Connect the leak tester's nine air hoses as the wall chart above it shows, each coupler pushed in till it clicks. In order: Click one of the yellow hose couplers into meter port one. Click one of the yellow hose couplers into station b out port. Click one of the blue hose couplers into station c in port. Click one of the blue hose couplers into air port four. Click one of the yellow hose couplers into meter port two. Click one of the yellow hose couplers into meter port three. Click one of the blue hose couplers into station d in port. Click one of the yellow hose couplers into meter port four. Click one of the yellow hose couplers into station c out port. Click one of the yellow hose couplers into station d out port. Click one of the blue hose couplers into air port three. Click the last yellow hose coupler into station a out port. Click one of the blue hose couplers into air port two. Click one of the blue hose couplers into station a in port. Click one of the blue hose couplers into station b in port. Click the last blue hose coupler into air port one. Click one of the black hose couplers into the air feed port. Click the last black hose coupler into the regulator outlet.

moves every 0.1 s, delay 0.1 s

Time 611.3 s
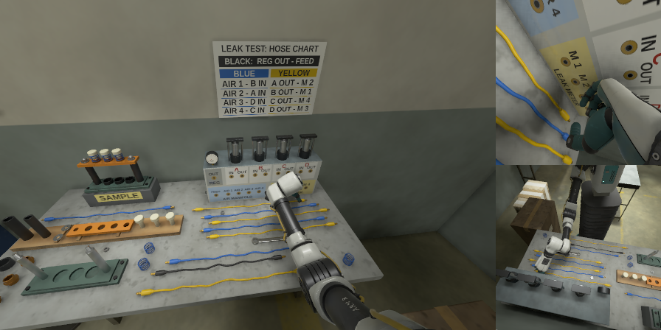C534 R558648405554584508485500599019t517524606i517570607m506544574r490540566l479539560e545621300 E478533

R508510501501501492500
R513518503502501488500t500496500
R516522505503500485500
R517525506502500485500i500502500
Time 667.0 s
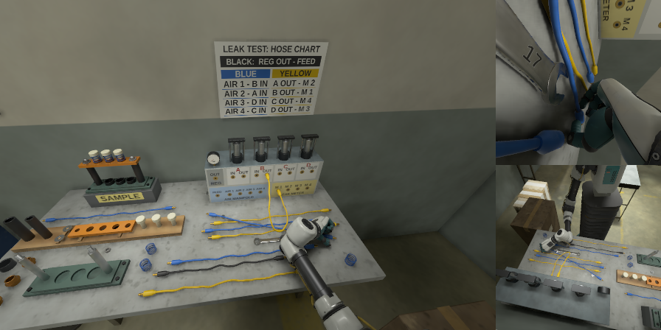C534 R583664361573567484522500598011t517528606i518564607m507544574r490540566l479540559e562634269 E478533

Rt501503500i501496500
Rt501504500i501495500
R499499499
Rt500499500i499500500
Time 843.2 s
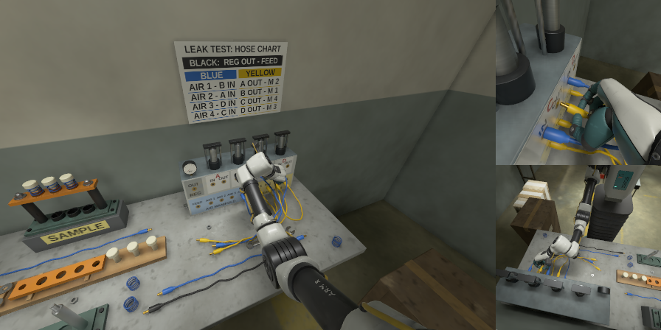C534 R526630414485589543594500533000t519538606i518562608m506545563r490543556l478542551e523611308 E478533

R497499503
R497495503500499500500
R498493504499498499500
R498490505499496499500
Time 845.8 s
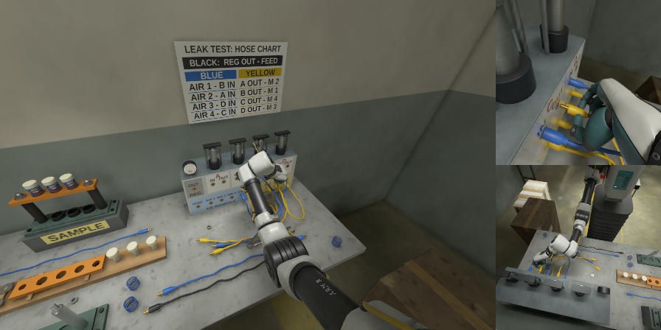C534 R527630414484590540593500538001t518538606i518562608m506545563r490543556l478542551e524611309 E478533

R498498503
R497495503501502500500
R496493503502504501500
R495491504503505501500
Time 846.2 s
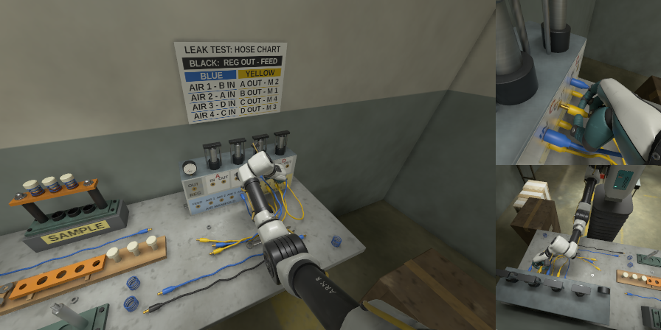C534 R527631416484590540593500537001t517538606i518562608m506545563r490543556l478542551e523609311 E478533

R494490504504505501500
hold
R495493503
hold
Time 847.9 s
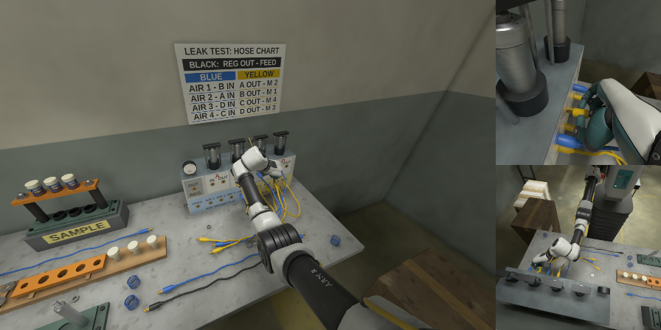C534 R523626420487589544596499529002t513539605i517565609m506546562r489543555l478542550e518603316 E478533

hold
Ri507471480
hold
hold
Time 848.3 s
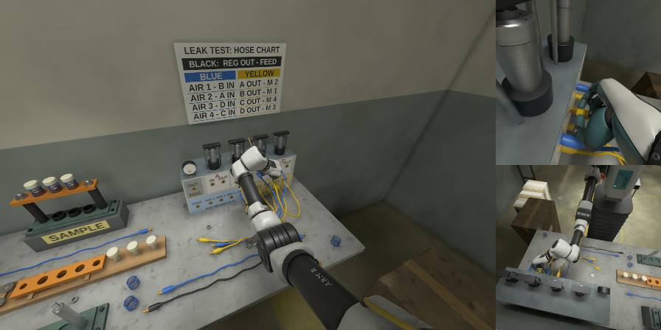C534 R523627420487589544596500529002t514539605i517565609m506545562r489543555l478542550e518603315 E478533

hold
hold
R496500502t504516487i504483485m500500501l500500501
R502499497t502506495i502491493m500498503r500499502l501498502
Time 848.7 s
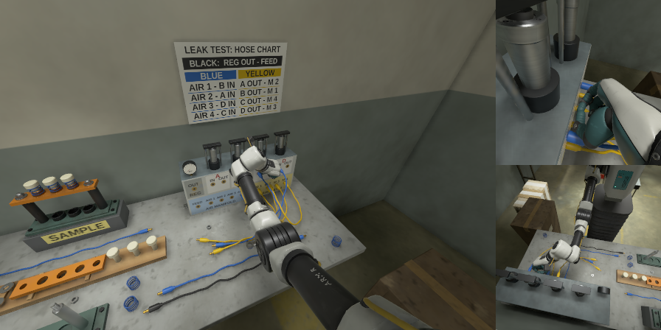C534 R521627421486588545595500531000t517545602i519554604m506545562r489543556l478542550e518602314 E478533

R504499494t501491502i499505501m500499508r501498506l501499504
R505498494t500484503i498512503m500499510l501498507
R505498494t500481505m500499507r500499504l501499506
R504499493501499500500t499483504
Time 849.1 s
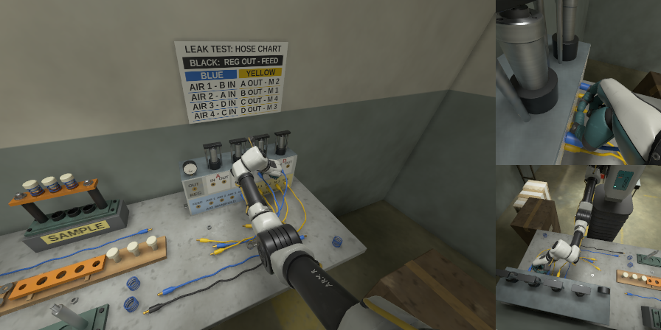C534 R523627420486588545595500531000t518539603i519559605m507544570r490541561l479540555e519604313 E478533

R505503489503497501500t498485504m500500502r500500502l500500502
R507506486505495502500t497488503r500500502
R508508485505494501500t496491501r500500502
R507507486504495501500t495495500r500500502
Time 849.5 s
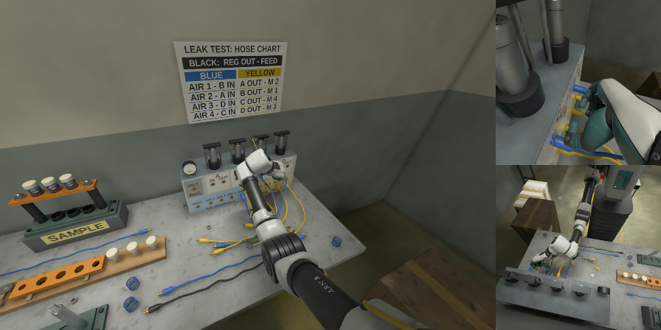C534 R526627417482586548594501534017t520523607i518566607m507543574r490540564l479539559e523610309 E478533

R505504491503497500500t496500499
Rt496502499
Rt496504499
Rt495505499
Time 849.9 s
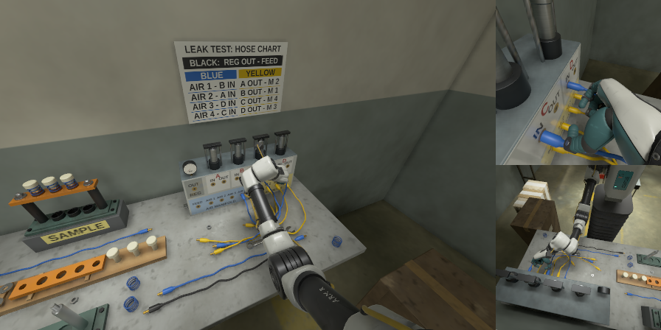C534 R528629414479584551593501538021t519519607i518566607m507543575r490540566l479539559e527616305 E478533

Rt495505499
Rt495505499
Rt495505499
hold
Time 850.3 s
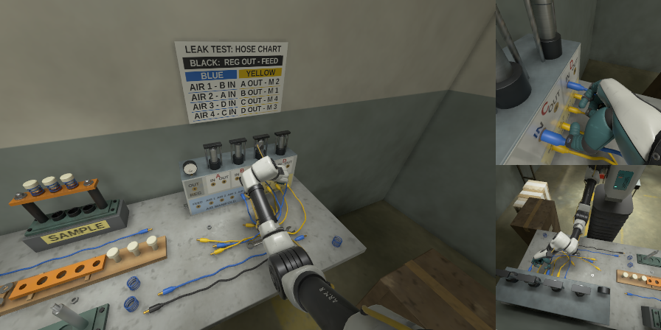C534 R528628414479584551593501538016t518524606i518566607m507543575r490540566l479539559e527616305 E478533

Rt497504499
hold
hold
R501498497
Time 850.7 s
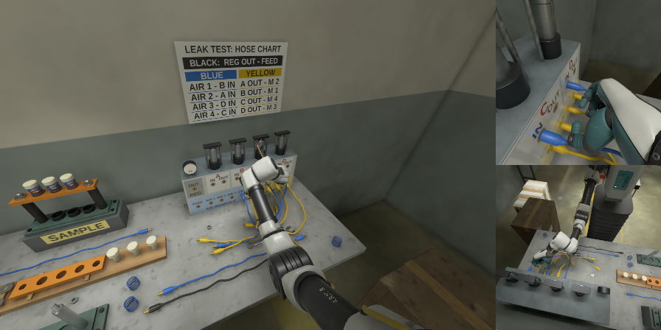C534 R528629414479584550593501538014t516526606i518566607m507543575r490540566l479539559e527616305 E478533

R501494496
R502487492t499502500
R504478488t499498500i499504500
R506470482t501496501
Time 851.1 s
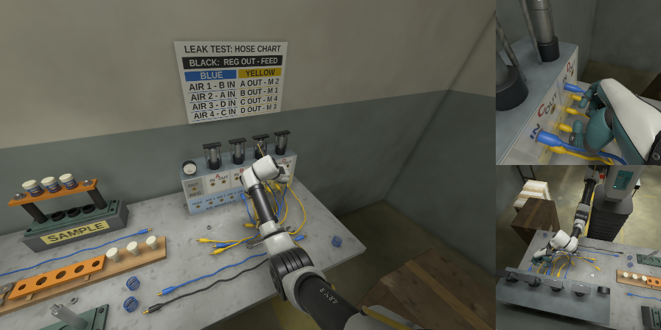C534 R529626412479584550592500538012t514528606i518567607m507543575r490540566l479539559e527616304 E478533

R509466477t502496501
R513469469
R517477462501500499500
R521491455501500498500t501499500
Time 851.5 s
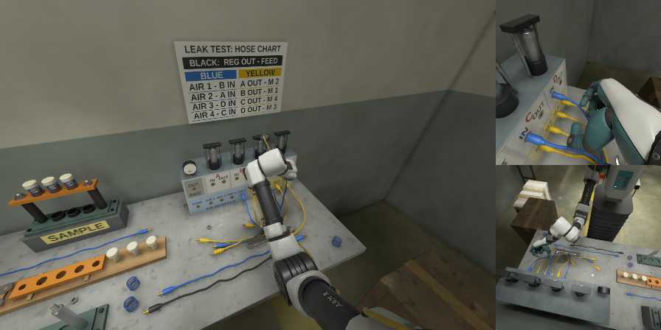C534 R533614402479584551592500538018t516524606i517570607m507543575r490540566l479539559e530618303 E478533

R523504452501500498500
R523518453501501498500
R521528457
R519534462499501499500
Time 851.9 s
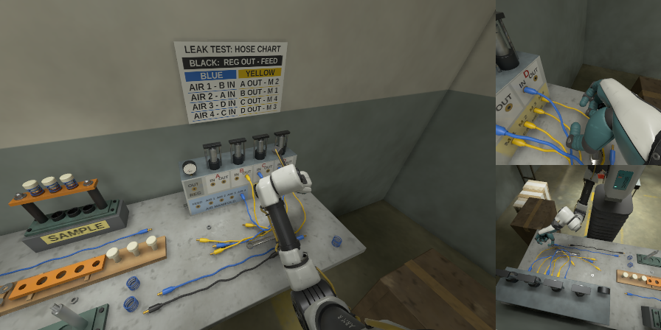C534 R542617384482583553593497537018t517524606i517570607m506543575r490540566l479539559e540628291 E478533

R518534466498501499500
R514528473498502499500
R509520481
R504510490499501500500
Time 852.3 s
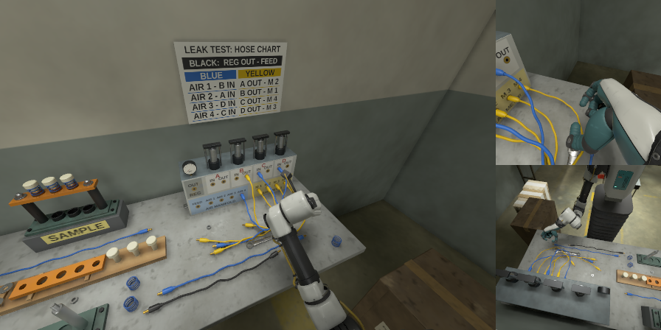C534 R549630372483584551593496536018t517524606i517570607m507543575r490540566l479539559e552635275 E478533

hold
hold
hold
hold
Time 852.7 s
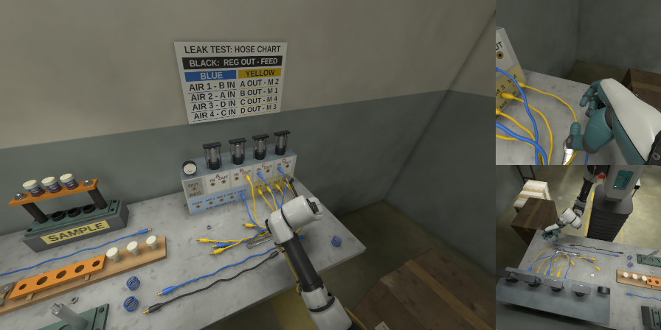C534 R550632370484584551593497535018t517524606i517570607m507543575r490540566l479539559e555635272 E478533

hold
hold
hold
R499499500
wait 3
B500498500
B500491500
B500481500
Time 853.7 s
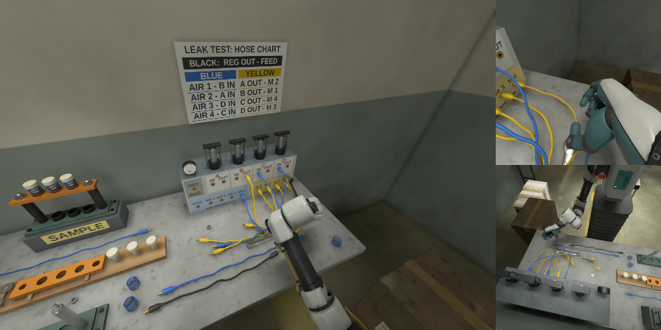C534 R550632371484585551593497535018t517524606i517570607m506543575r490540566l479539559e555635272 E478533

B500470500
B501461500
B501457500
B501455500
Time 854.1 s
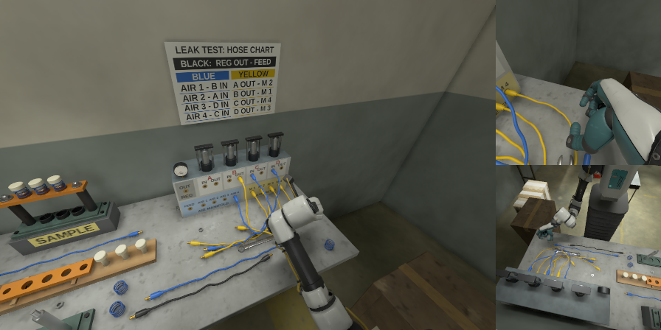C534 R551632371484585551594497535018t517524606i517570607m507543575r490540566l479539559e556635273 E478533

B501456500
B500461500
B500469500
B500479500
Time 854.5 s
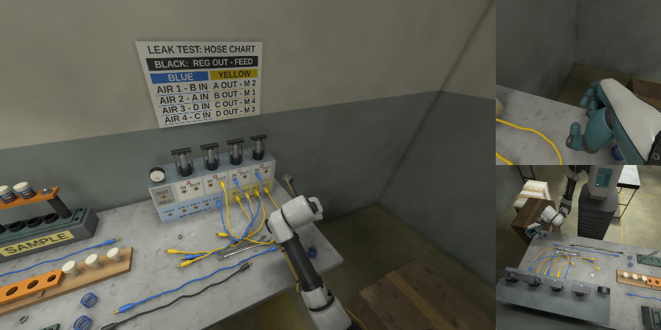C534 R550633370484585551593497535018t517524606i517570607m507543575r490540566l479539559e553635271 E478533

B500490500
hold
hold
hold
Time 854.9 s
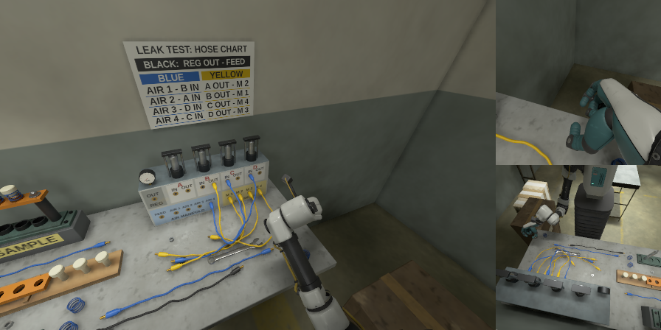C534 R549632370484585551593497535018t517524606i517570607m506543575r490540566l479539559e552635271 E478533

hold
hold
R501499500
hold
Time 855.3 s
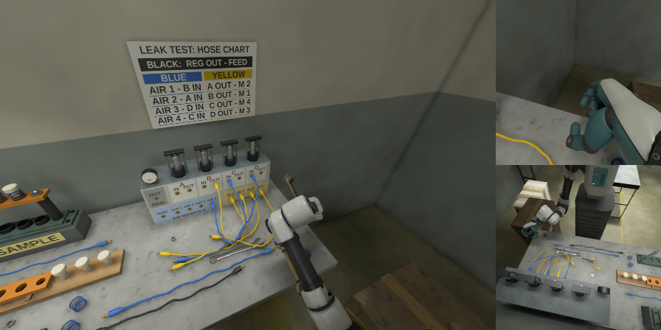C534 R550633371484585551593497535018t517524606i517570607m507543575r490540566l479539559e555635272 E478533

hold
hold
hold
R498498501499496499500
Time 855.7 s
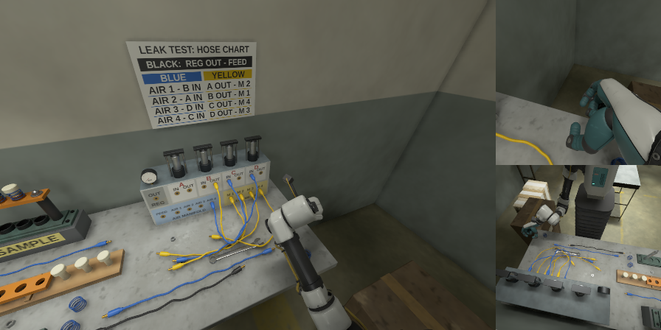C534 R550632371484585551593497535018t517524606i517570607m507543575r490540566l479539559e555635272 E478533

R496497504497491498500
R493494507495484497500
R490493511494479496500
R489491512493475495500
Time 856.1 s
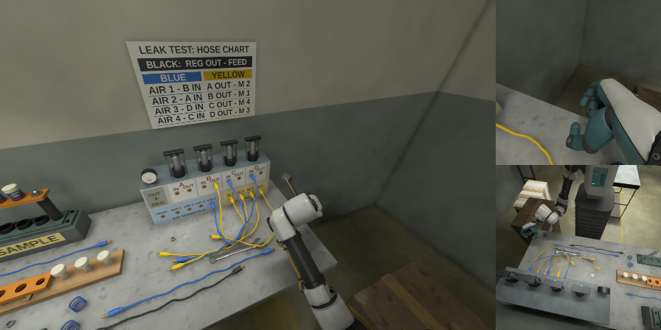C534 R549632372480587545589496546018t517524606i517570607m507543575r490540566l479539559e557634274 E478533

R489490513492473494500
R489487512492472493500
R490486511493473493500
R490485510494473492500
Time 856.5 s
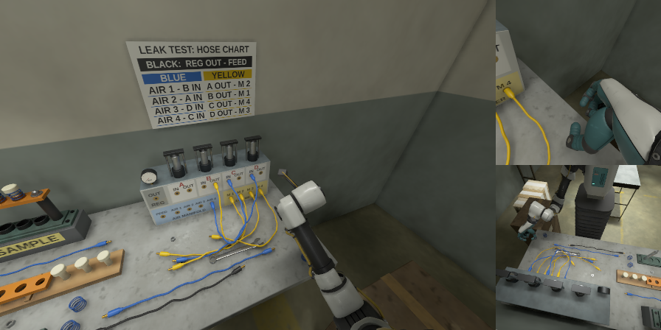C534 R544629377474593527566497575018t517524606i517570607m506543575r490540566l479539559e564629281 E478533

R490484510495472492500
R489484511496472491500
R489485511497472491500
R489486511499472490500
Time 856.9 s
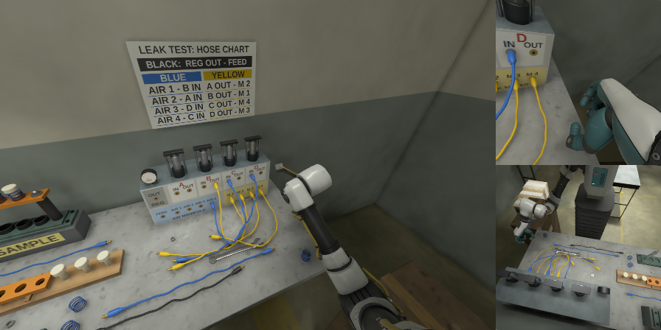C534 R541623381478597510532497595018t517524606i517570607m507543575r490540566l479539559e567623290 E478533

R489487511500473490500
R488487511501473490500
R488488511501473490500
R488490512501473491500
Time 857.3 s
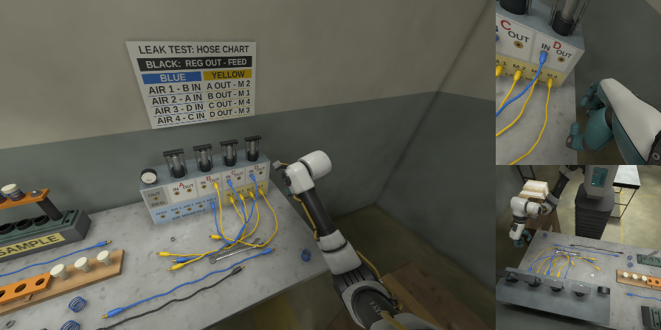C534 R537619385490599502493497600018t517524606i517570607m507543575r490540566l479539559e564619298 E478533

R487492512502473491500
R486495512503473491500
R486497512505473491500
R487500512506472491500
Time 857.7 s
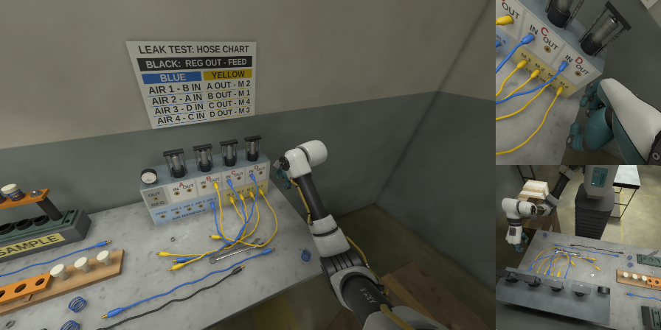C534 R532616390502600503456498590018t517524606i517570607m507543575r490540566l479539559e558615305 E478533

R489503510507472492500
R491507507507473493500
R494511504508474494500
R496514502508473494500
